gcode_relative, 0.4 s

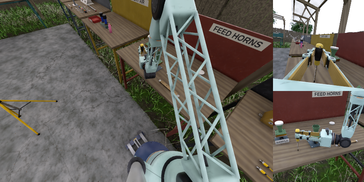R 844 583 170, 81 58 4, 58 -81 0, 32. Camera 43 242 710, 49 25 -84, 45 -89 0

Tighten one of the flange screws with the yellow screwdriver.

G91 G1 X-1.2 Y-0.5 Z-9.3 A0.0 B0.0 C0.0 S0.3
